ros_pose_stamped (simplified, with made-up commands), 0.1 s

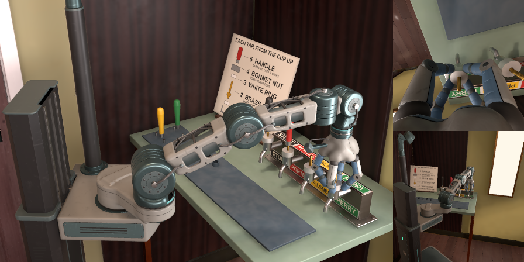R 681 11 128, -1 0 -100, 40 92 -1, 34, tips 0 -25 156, 27 0 157, 0 27 157, -26 0 157. Base. Camera 383 -1355 1011, -6 88 -46, 100 6 -2
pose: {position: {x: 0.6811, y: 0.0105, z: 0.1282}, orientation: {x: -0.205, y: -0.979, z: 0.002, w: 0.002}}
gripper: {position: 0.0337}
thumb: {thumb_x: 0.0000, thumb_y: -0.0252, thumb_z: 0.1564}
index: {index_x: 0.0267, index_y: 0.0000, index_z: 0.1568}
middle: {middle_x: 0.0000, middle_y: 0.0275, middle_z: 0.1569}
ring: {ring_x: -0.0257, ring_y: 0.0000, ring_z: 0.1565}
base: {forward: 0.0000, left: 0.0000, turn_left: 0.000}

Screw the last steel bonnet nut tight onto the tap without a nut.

pose: {position: {x: 0.6830, y: 0.0131, z: 0.1291}, orientation: {x: -0.428, y: -0.904, z: -0.002, w: 0.001}}
gripper: {position: 0.0192}
thumb: {thumb_x: 0.0000, thumb_y: -0.0171, thumb_z: 0.1531}
index: {index_x: 0.0111, index_y: 0.0000, index_z: 0.1498}
middle: {middle_x: 0.0000, middle_y: 0.0114, middle_z: 0.1501}
ring: {ring_x: -0.0118, ring_y: 0.0000, ring_z: 0.1505}
